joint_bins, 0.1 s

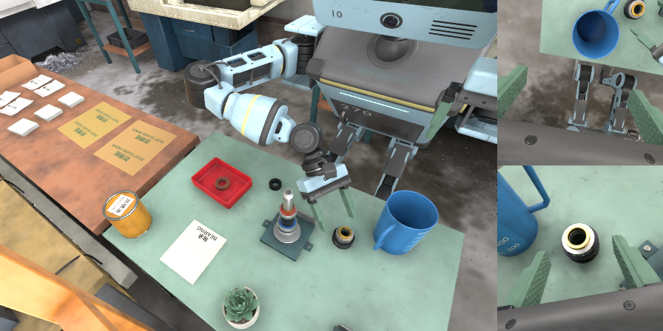R joints 135 28 -101 126 -127 46 53, 471 53 56, 34 64 -69, 88 -47 0, 69. L joints 159 44 -70 114 129 -115 82, 384 199 306, 0 0 -100, 0 -100 0, 110. Torso joints 194. Base. Camera 823 114 625, -49 -45 -74, -59 80 -9

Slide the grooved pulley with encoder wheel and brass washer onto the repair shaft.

126 124 127 124 125 127 129 159 129 128 128 128 129 128 128 255 127 128 128 128
